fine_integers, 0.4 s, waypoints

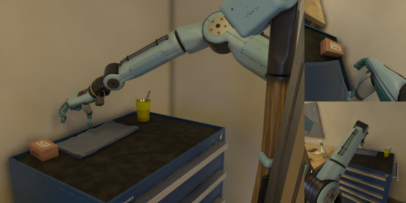R 713 645 87, 37 15 -92, 11 97 21, 78, tips 15 0 125, 23 93 125, 7 93 125, -10 41 66, -22 39 60. Camera -412 508 449, 96 -12 -26, -13 -99 -1
71270,64536,8677,2046,27564,2610,7818,1486,13,12453,2336,9339,12505,656,9323,12528,-964,4051,6562,-2161,3919,5985

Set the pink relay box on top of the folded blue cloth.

66797,69260,9441,-4738,26578,2856,7813,1493,23,12456,2332,9359,12503,652,9343,12529,-968,4051,6575,-2137,3884,5919
